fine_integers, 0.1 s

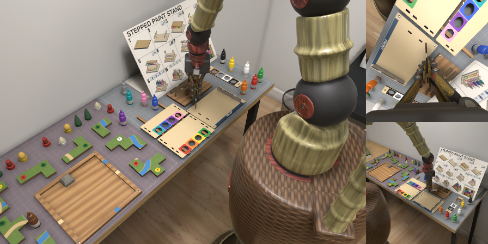R 377 -401 856, 0 0 -100, 99 17 0, 3. Base. Camera 229 581 1722, 14 -68 -72, -98 -20 0
37656,-40062,85562,20263,23996,-8,277,0,0,0

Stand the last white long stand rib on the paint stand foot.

35813,-37272,85496,16265,26879,-1,1,8,7,5
